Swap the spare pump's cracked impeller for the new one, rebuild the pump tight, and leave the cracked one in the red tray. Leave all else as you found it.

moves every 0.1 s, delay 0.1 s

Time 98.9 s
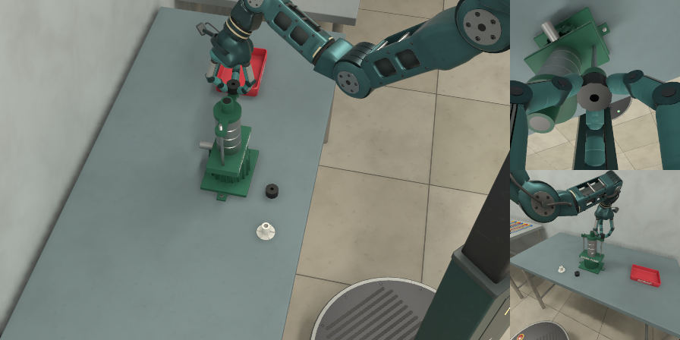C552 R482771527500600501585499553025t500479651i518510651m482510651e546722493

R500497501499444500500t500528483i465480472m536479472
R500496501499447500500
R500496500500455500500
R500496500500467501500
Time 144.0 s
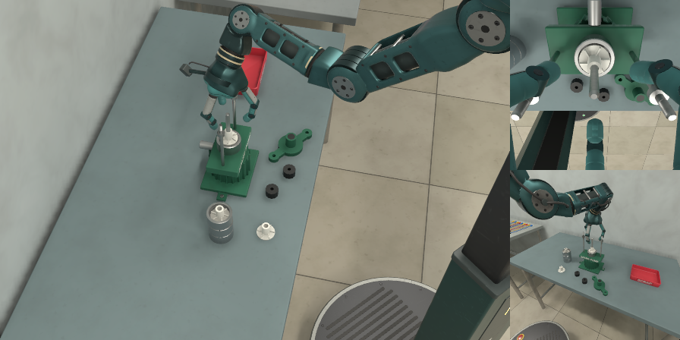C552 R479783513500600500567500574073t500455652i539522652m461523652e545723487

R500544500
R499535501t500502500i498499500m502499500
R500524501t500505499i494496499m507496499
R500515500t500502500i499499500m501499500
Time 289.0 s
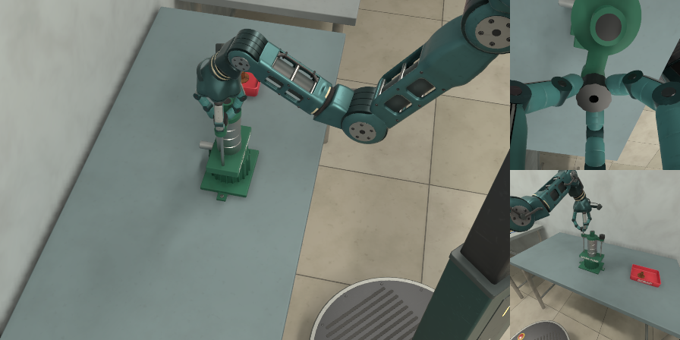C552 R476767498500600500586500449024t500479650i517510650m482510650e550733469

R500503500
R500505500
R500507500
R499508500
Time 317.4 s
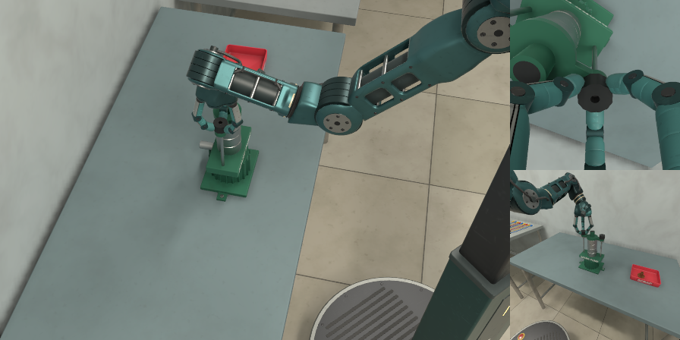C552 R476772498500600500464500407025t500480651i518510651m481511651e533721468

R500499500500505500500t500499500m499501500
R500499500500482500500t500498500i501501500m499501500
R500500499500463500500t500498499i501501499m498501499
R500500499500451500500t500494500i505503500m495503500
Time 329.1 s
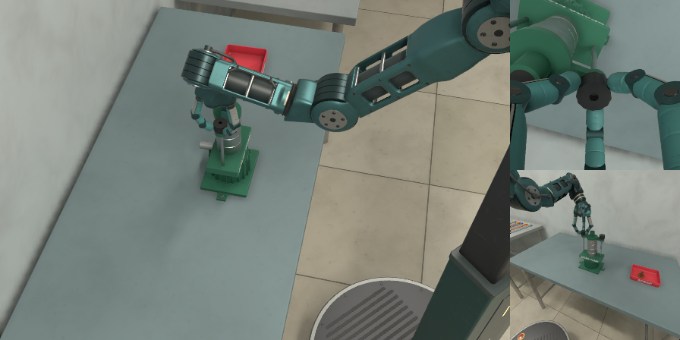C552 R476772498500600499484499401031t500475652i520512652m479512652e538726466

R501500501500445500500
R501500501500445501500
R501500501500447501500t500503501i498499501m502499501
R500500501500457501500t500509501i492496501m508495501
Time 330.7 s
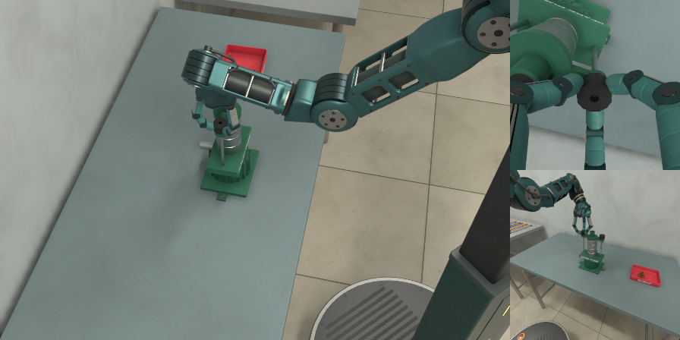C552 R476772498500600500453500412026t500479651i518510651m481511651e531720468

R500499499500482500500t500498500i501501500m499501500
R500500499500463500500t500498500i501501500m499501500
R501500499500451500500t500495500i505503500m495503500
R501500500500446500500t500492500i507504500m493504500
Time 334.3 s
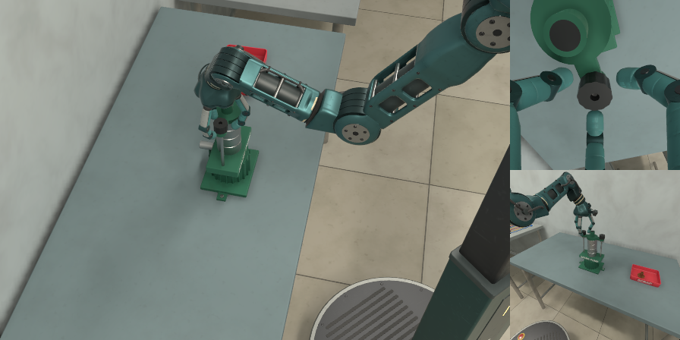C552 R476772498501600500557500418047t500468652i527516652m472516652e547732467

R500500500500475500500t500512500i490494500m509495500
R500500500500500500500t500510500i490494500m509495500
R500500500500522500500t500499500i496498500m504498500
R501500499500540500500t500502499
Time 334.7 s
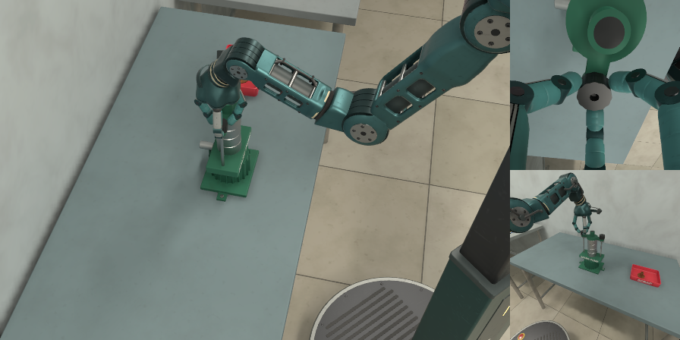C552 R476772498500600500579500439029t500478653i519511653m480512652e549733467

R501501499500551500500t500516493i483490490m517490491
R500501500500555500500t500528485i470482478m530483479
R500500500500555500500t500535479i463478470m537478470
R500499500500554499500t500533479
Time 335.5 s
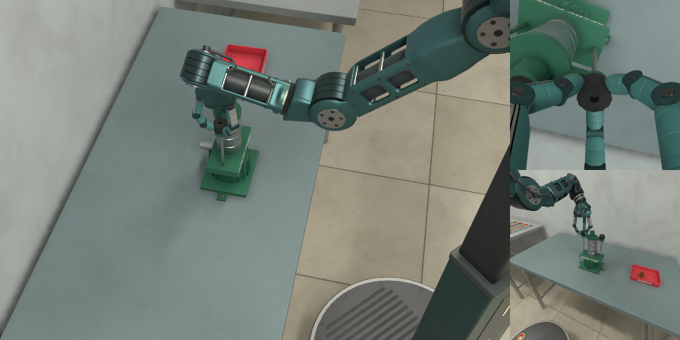C552 R476772498500600500451500413024t500480652i517510651m482511651e531720468

R500498501500504500500
hold
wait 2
R500499500500500500500t500529483i467481475m533480475
R500499500500499500500t500514494i484490491m517490491
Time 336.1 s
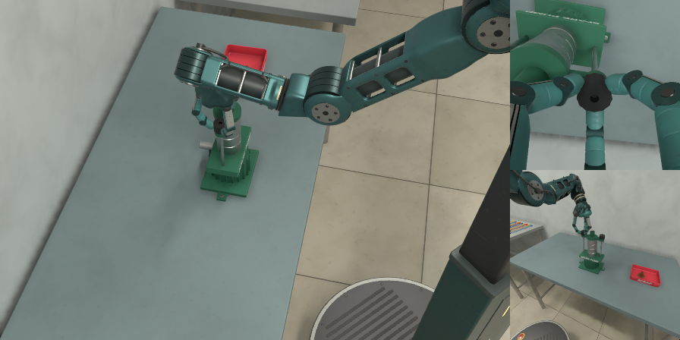C552 R476772498500600500445500416024t500480652i517510651m482511651e530719468

R500499501500496500500t500499500i500500501m500500501
R500499501500493500500i501500500m499500500
R500499500500486500500t500499500i501500500m499501500
R501500499500476500500t500499499i501500499m498501499
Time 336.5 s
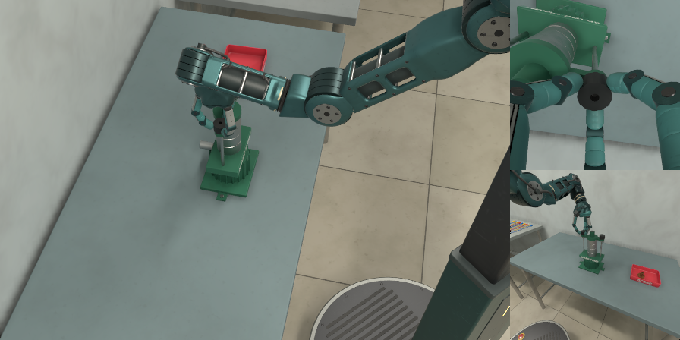C552 R476772498500600500452500412029t500477652i520511652m480512652e532721468

R501501499500463500500t500497499i502501499m497502499
R501501499500453500500t500491500i508505500m492504500
R501500500500449500500t500490500i509505500
R501500501500448500500t500494501i506504501m495503501
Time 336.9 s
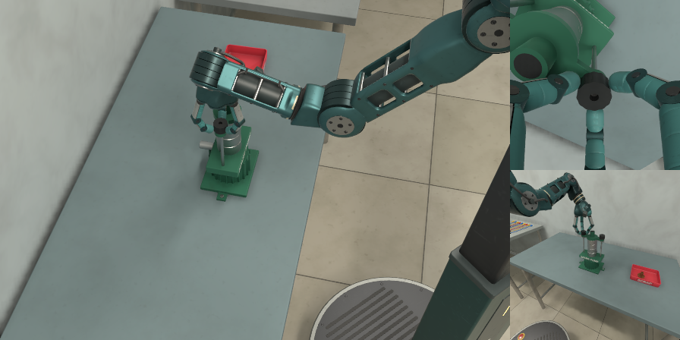C552 R476772498500600500499500400035t500474652i522513652m477513651e539727466

R501500501500448500500
R500500501500450501500t500502501i498499501m502499501
R500500501500459501500t500508500i493496500m507496500
R500500501500472500500t500512500i489494500m510494500
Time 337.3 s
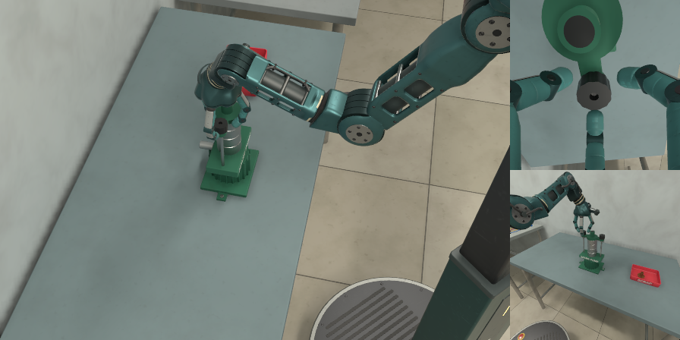C552 R476772498500600500575500433046t500468653i527516653m473516653e550733468

R501500500500495500500i492495500
R501500500500518500500t500509496i489493495m511494495
R501501499500537500500t500518490i477487486m524486486
R500501500500549500500t500523487i473484481m528484481
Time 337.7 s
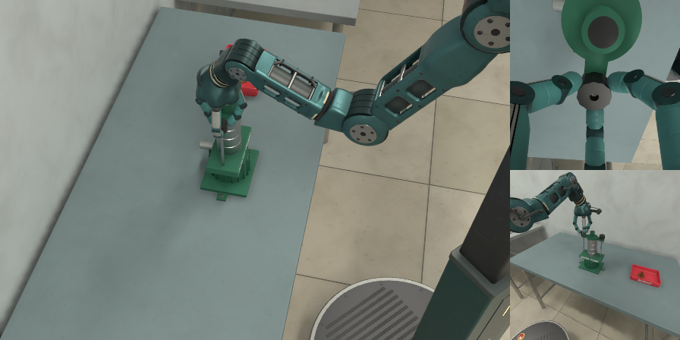C552 R476772498500600500572500431028t500477652i518511652m481511652e549733467

R500499500500554500500t500527486i471483480m530482479
R500499500500556500500t500529484i468482476m533481475
R500499501500556500500t500531481i466480472m536479471
R500499500500554499500
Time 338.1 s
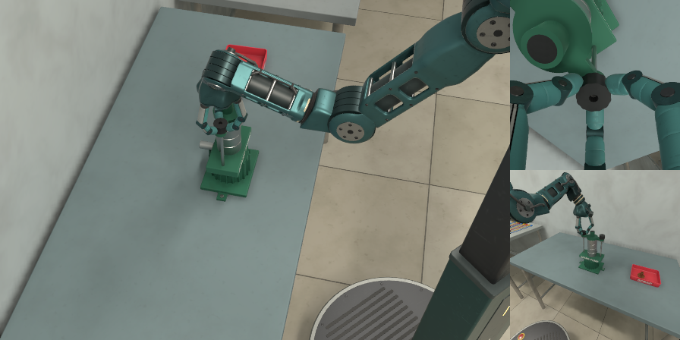C552 R476772498500600500501500400024t500479651i517510651m482511651e538726466

R500498500500545499500t500530482
R500498500500534500500
R500498500500520500500
Ri468481474
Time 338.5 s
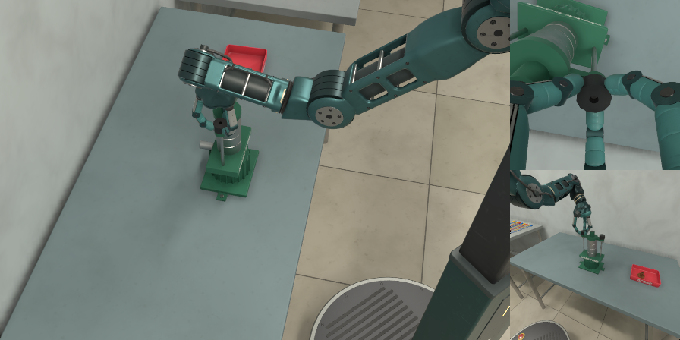C552 R476772497500600500448500415024t500479651i515509650m480511652e531720468

hold
R499499503
Rt500524487i475485483m530482480
R499499503500501501500t500508496i491495495m511493495
R499499503500500501500t500499500i501500500m500500501
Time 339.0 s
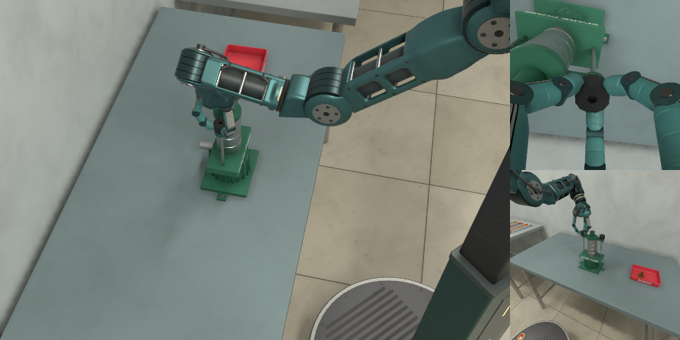C552 R476772497501600500446500416025t500478651i515509650m480511652e531719468

R499499503500498500500t500499500m499501500
R500499503500494500500t500499500i501501500m498501500
R500500501500486501500t500498499i500500499m498501499
R500500499500476501500t500495500i505503500m495503500
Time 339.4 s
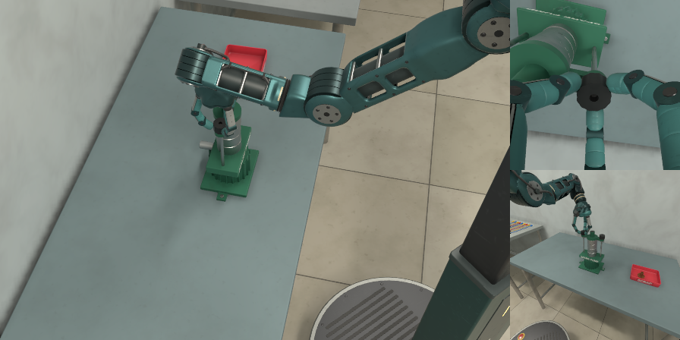C552 R476772498500600500452500412031t500476652i519511652m478513652e532721468

R500500499500463500500t500493500i508505500m494503500
R500500499500453500500t500494501i509505501
R500501500500449500500t500495501i506503501
R501501502500448500500i502501501
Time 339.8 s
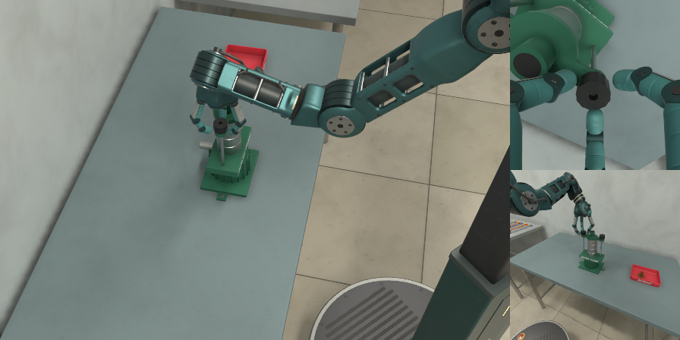C552 R476772497500600500509500400045t500469652i527515652m473516652e542729466

R501500502500448500500
R501500501500450501500t500502500i498499500m502499500
R500500501500459501500t500508500i493496500m507496500
R500499500500472501500t500512500i490494500m510494500
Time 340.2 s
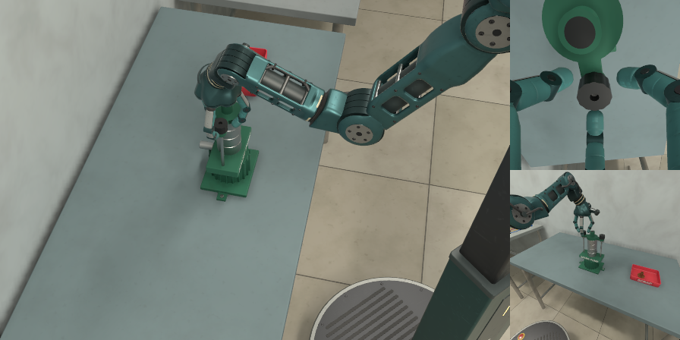C552 R476772498500600500575500433046t500469652i527516652m473515652e550733468

R500500500500495500500t500512500i490494500m510494500
R500500500500518500500t500504499i494497498m505497498
R501501500500537499500t500513493i483490490m517490490
R501501500500549499500t500521488i473485482m527485482
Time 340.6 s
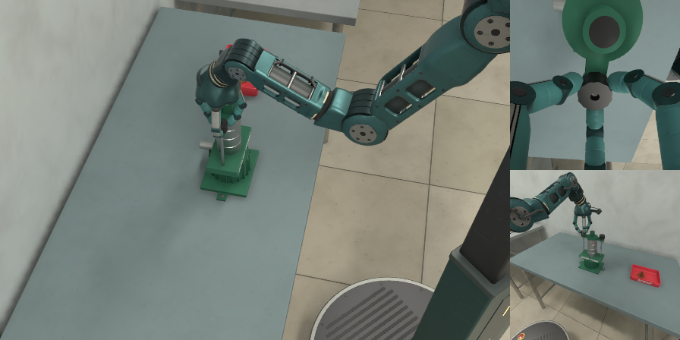C552 R476772498500600500577500436028t500478653i519511653m480511653e550733468

R500500500500554500500t500523487i473485482m527484482
R499499500501556500500t500527484i471483479m531482478
R499499501500556500500t500529482i469482476m533480474
R500499500500555500500t500530482i467481474m535479472
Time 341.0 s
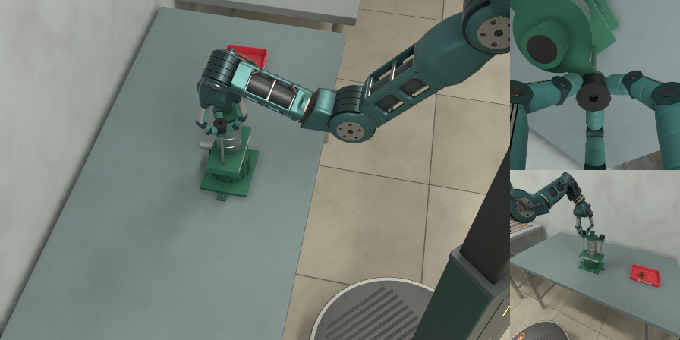C552 R476772497501600499502499400025t500478651i516509650m481511651e538726466

R499499502501546500500t500532481i469482476m535479472
R499499502500533499500t500530482m535479472
R499498502500519500500
hold
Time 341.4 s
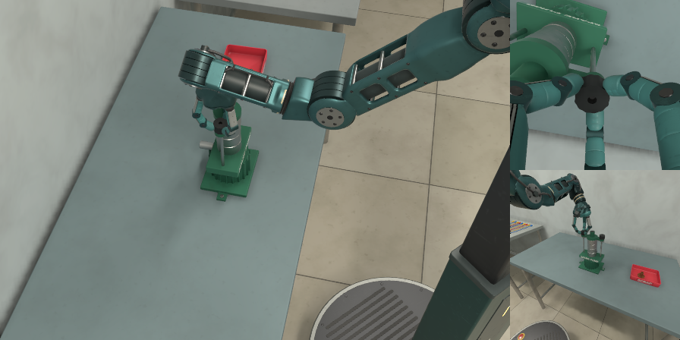C552 R476772497500600500448500414024t500478651i515508650m481511651e531720468

R499499504500504500500i471483477m536478471
Rm535478472
Ri472483478m535478472
Rt500524488i478487485m528482481
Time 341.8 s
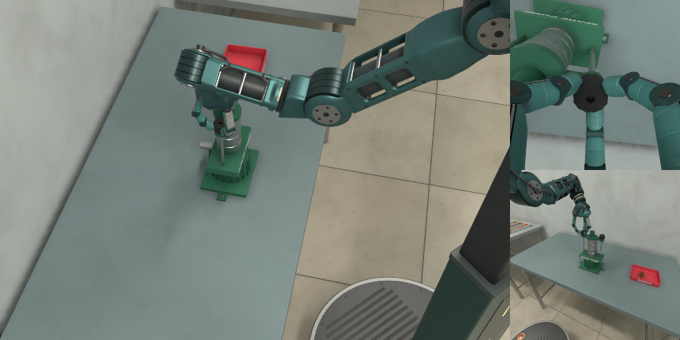C552 R476772497501600500446500416024t500477651i514508650m481511651e531719468

R500499504500501501500t500509497i492495496m510493495
Rt500499500i501500500m500500501
R500499504500501500500t500499500m499501500
R500500504500501500500t500499500i501501500m499501500
Rt500498499i500500499m499501499
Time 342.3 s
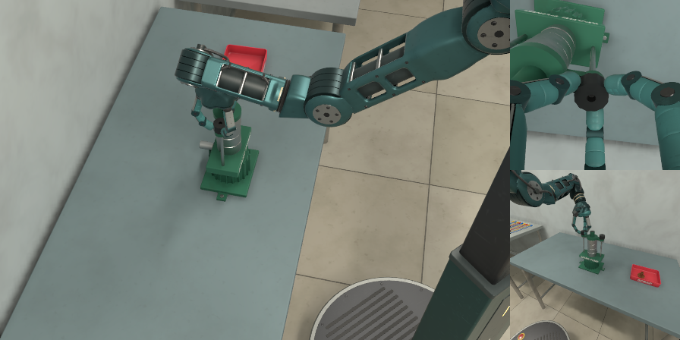C552 R476772497501600500446500416030t500476652i517510651m479512652e531719468

Rt500494500i505503500m496502500
Rt500493500i509505500m493504500
Rt500494501i511507501
R500495500500497500500i508505501
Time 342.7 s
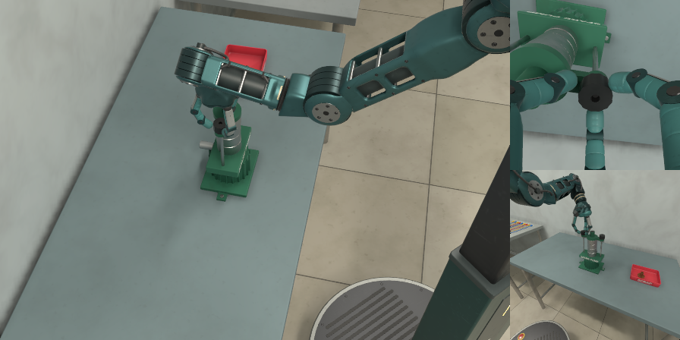C552 R476772498500600500445500416039t500471652i522513651m476514652e531719469

R500489500500493500500i503502501
R504485498500488500500
R511484495500485500500t500499500
R519486493500483500500
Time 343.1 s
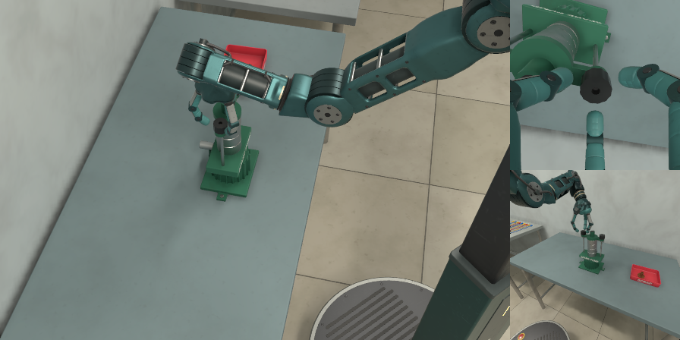C552 R477767497500600500457500410049t500468652i529517652m471517652e534723467

R524489491500482500500
R526491490500482500500
R526491490500483500500
R526491490500483500500
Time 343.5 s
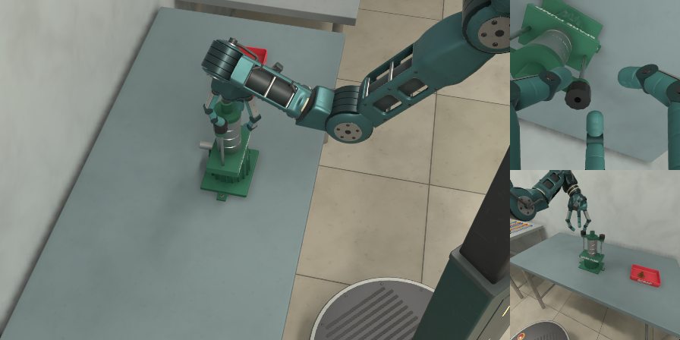C552 R488762494500600500482500402050t500467652i529517652m471517652e545731464

R526492490500483499500
R522493492499485499500
R516495494499489500500
R510497496500494500500
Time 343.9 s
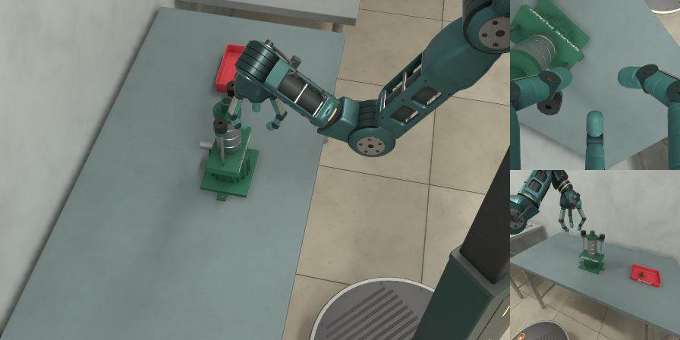C552 R498759490500600500505500400050t500467652i529517652m471517652e555736462

hold
R500500500500499499500
hold
hold
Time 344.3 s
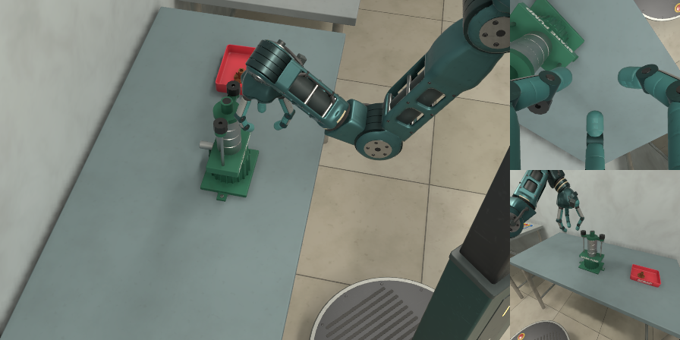C552 R500758489500600500509500400050t500467652i529517652m471517652e555737461

hold
hold
hold
hold
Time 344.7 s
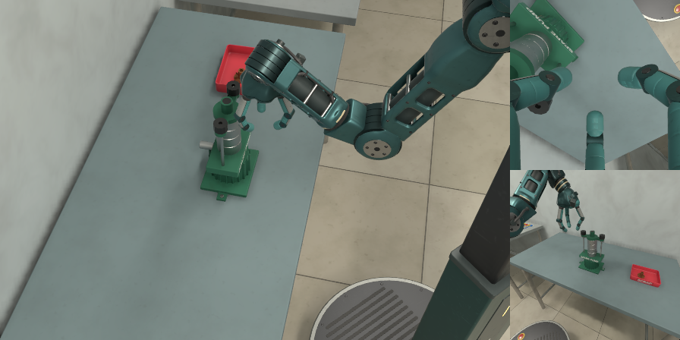C552 R500758489500600500509500400050t500467652i529517652m471517652e555737461

hold
hold
hold
hold
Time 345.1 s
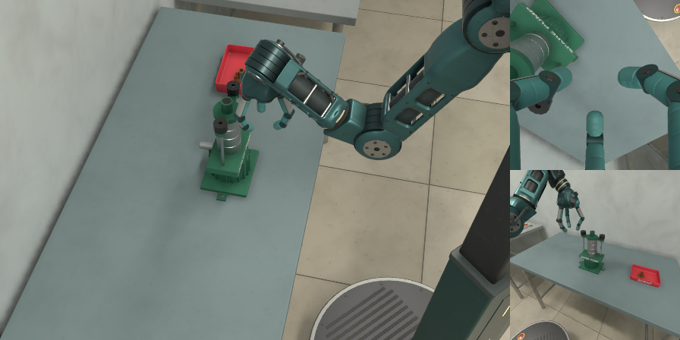C552 R499758489500600500509500400050t500467652i529517652m471517652e555736461

hold
hold
hold
hold
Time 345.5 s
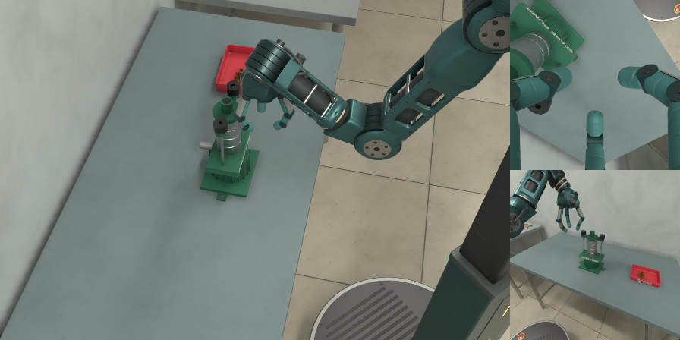C552 R500758489500600500509500400050t500467652i529517652m471517652e555736461

done
